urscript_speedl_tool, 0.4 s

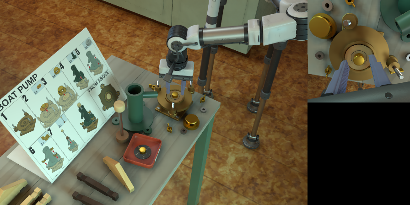R 78 944 924, 1 100 -1, -99 1 13, 38. Camera 1787, 0 74 68, 100 0 0

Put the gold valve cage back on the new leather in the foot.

speedl(in_tool([0.057, -0.134, -0.033, 0.00, 0.00, 0.00]), a=5)
rq_move(116)
